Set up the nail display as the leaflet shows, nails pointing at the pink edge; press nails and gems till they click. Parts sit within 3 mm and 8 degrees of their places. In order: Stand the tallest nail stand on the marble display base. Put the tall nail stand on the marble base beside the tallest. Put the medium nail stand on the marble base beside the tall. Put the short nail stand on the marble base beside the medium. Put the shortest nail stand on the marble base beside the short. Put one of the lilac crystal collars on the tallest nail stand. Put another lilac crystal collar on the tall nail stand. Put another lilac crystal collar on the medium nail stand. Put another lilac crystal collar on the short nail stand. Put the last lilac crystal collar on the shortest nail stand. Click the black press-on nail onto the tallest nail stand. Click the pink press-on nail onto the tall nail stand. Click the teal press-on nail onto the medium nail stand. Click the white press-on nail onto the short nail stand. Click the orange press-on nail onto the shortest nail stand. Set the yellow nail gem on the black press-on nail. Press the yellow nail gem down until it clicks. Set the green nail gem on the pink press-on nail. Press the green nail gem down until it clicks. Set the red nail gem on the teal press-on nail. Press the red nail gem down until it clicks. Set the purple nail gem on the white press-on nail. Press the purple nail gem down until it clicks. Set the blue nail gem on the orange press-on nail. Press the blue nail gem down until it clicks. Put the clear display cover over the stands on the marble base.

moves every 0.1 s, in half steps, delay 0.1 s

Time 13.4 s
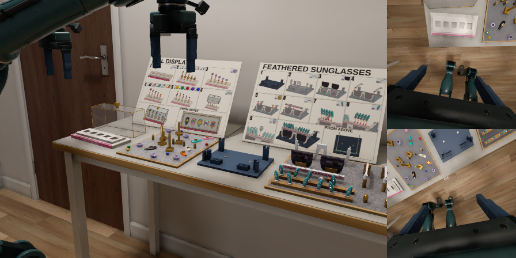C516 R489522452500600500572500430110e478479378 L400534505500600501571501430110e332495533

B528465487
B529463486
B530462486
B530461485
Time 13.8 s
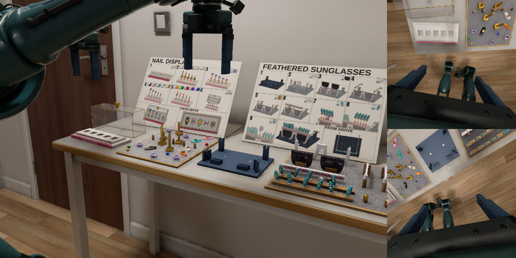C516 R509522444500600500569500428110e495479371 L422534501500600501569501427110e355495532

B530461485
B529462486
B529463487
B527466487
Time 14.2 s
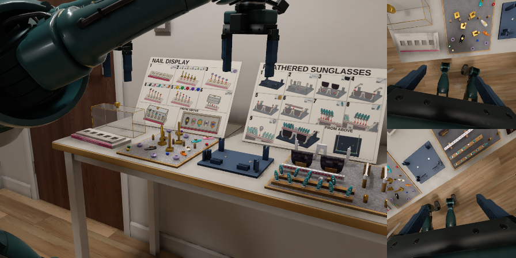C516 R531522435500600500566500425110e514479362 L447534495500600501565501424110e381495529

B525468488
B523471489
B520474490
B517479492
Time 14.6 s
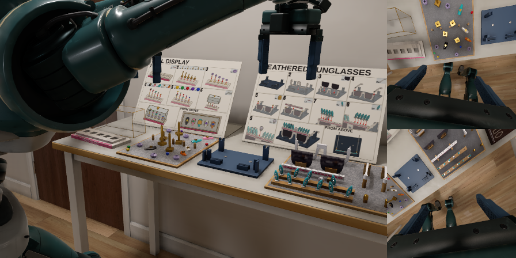C516 R549522427500600500563500423110e530479355 L467534490500600501563501422110e403495526

B514483493
B510487495
B507491497
hold
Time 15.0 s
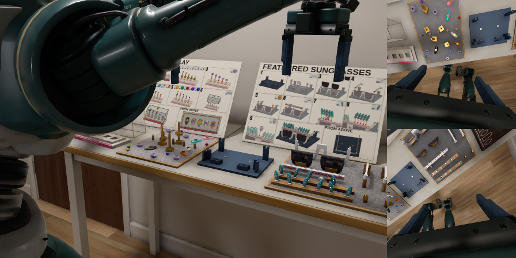C516 R560522422500600500562500421110e539479350 L479534487500600501561501421110e416495524

hold
hold
hold
hold
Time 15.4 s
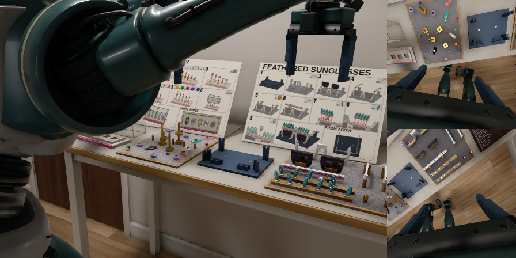C516 R560522421500600500561500421110e540479350 L480534487500600501561501421110e417495524

hold
hold
L499498506500496500500
L497500514500490500500
L494514528500480500500
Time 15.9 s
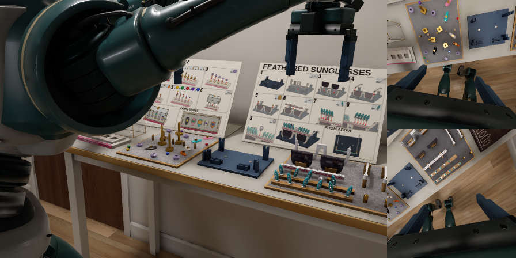C516 R561522421500600500561500421110e540479350 L480534487500600501562501421110e417495524

L492530539500472500460
L489544545500468500460
L487552546500466500460
L488558548500464500500
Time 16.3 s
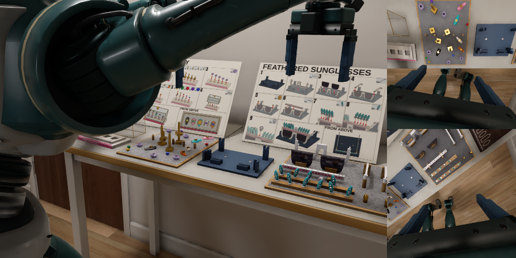C516 R561522421500600500561500421110e540479350 L478539494500600501575501434110e411498526

L488560548500464500500
L490560547502466499460
L490564547502466499460
L488568548500466500460
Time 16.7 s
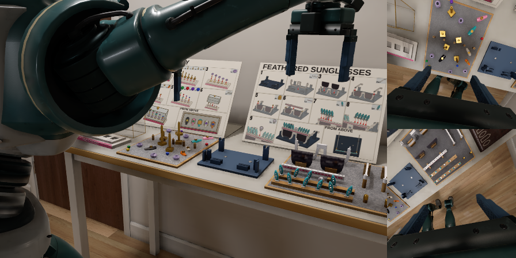C516 R561522421500600500561500421110e540479350 L476552504500600501590501456086e404504527

L489568545500468500460
L493558533502476499460e484516501
L496544519502484499461e493508500
L499524510
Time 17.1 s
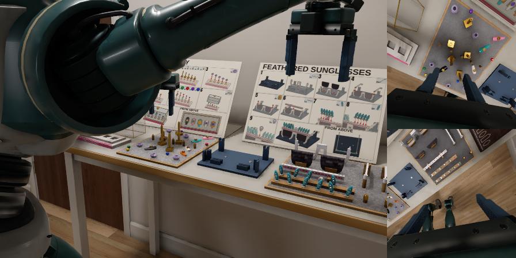C516 R561522421500600500561500421110e540479350 L473566514500600501597501477050e400510528

hold
hold
hold
L500520500
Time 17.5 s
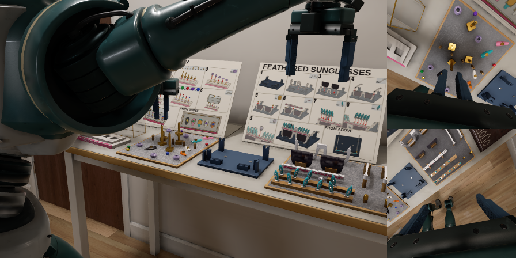C516 R561522421500600500561500421110e540479350 L473569515500600501598500480020e399510528

L500540500498502501500
L498550501
L500546500
L500534500
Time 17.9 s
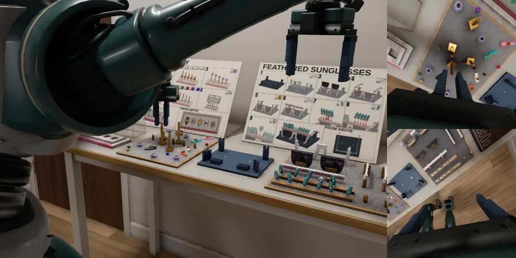C516 R561522421500600500561500421110e540479350 L473576515499600501598501479020e400513528

L500520500
L500510500
hold
hold
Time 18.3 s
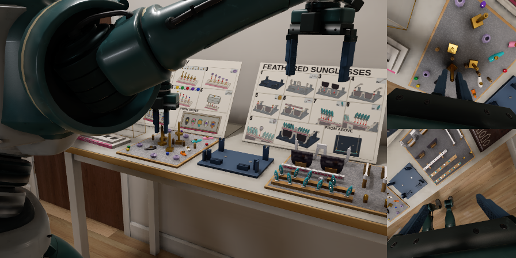C516 R561522421500600500561500421110e540479350 L473581515499600501598501479020e400515528

L500500500500500500480
hold
hold
hold
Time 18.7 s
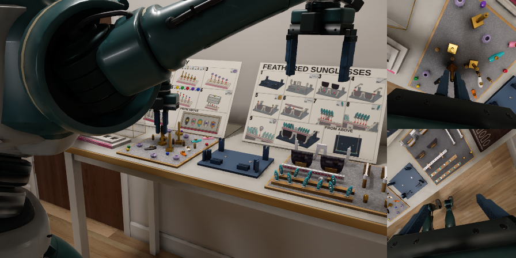C516 R561522421500600500561500421110e540479350 L473581515499600501598501479008e400515528

L500496500
L498480501
L492464503
L470454512500498500500
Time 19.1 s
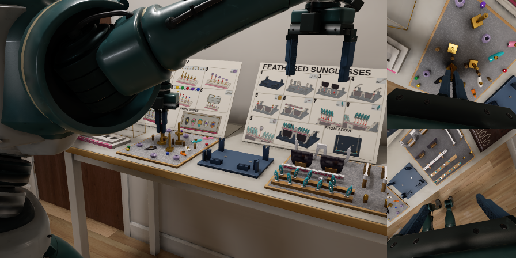C516 R561522421500600500561500421110e540479350 L473580515499600501598501479006e400514528

L445456521500496500500
L422462531500496500500
L411472536500496500500
L405480538500494500500
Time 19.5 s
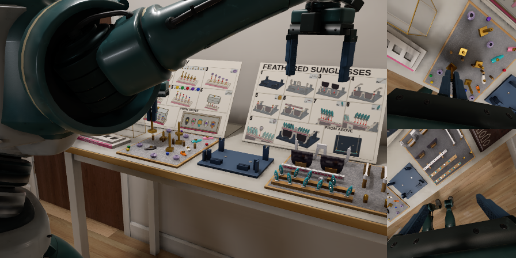C516 R561522421500600500561500421110e540479350 L463571519500600501598500481006e388512527

L402486540500494500500
L402490540501494502500
L402494537499494503500
L402500537
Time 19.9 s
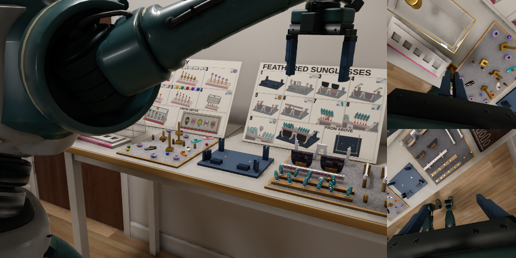C516 R561522421500600500561500421110e540479350 L442567527500600501599500485006e367512520

L403504539500496500500
L403508539500494500500
Re499500498 L403512539501494502500e437508448
L405518538501494502500e449510450
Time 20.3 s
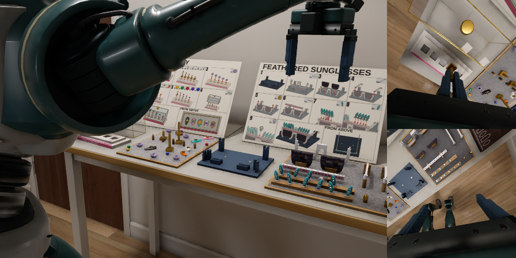C516 R561522421500600500561500421110e540479350 L421568535500600500599500489006e350512510

L415526534
L440532525500496500500
L465532516
L483520506
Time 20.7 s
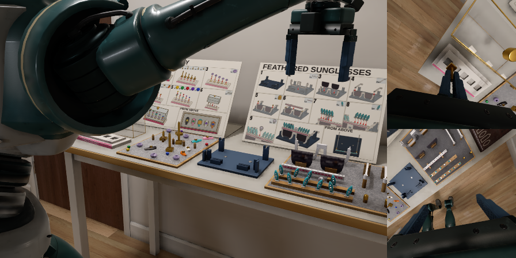C516 R561522421500600500561500421110e540479350 L403573542500600500600500492006e341513500

L494508502
hold
hold
hold
L502506499
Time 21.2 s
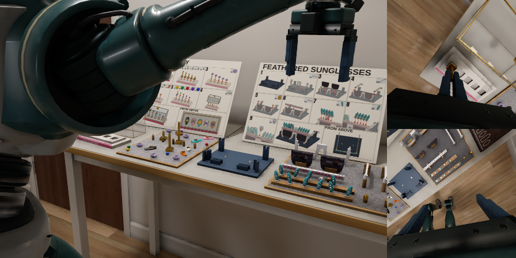C516 R561522421500600500561500421110e540479350 L401576543500600500600500492006e340513500

L503512498
L502514499
L500514500
L500516500
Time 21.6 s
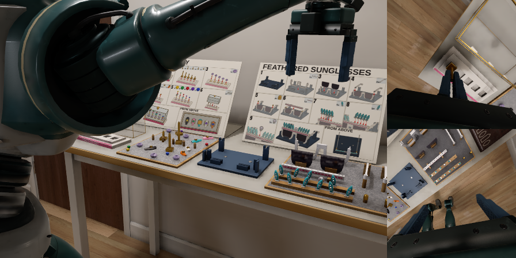C516 R561522421500600500561500421110e540479350 L402578543500600500600500492006e340513500

L500514500
L500508500
hold
hold
L500500500500500500510
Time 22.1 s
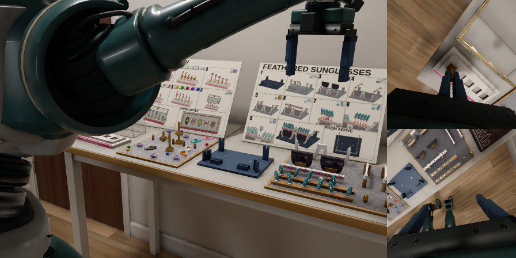C516 R561522421500600500561500421110e540479350 L402581543499600500600501492006e341512500

hold
hold
hold
L500488500
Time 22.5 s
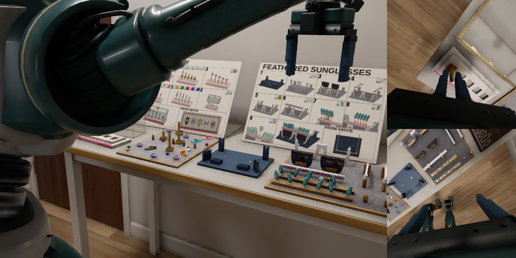C516 R561522421500600500561500421110e540479350 L402581543499600500600501492016e341512500

L500466500
L507448496
L518442491500498500500
L541446478500496500500
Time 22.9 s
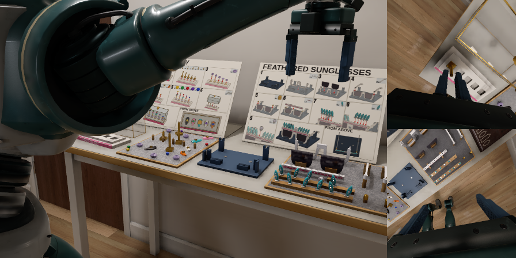C516 R561522421500600500561500421110e540479350 L402574542500600501600500493016e340512500

L569458463498494501500
L588470452498492501503
L599480448500490500500
L598490446500490500500
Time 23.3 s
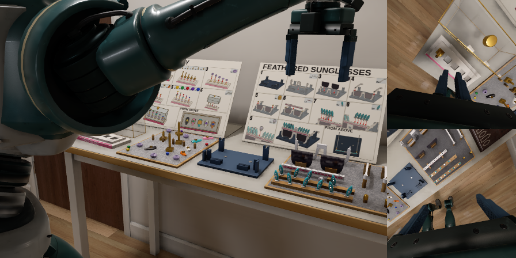C516 R561522421500600500561500421110e540479350 L415565535499600500600501497019e346512506

L598494446500492500500
L598498446499492498500
Re500500500 L601500446499492498500e591492548
L601504446499490498500e602486544
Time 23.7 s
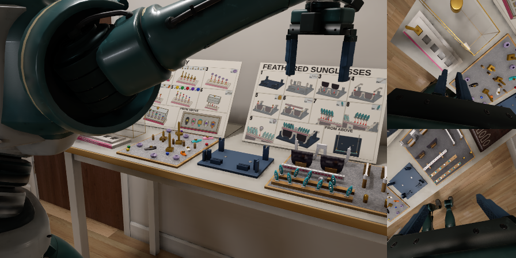C516 R561522421500600500561500421110e540479350 L437563524499600501600501504019e362511518

L601506446500490500500e604492540
L597512447500490500500e605498530
L598516446499492498500e611500521
L595520448499492498500e612500511
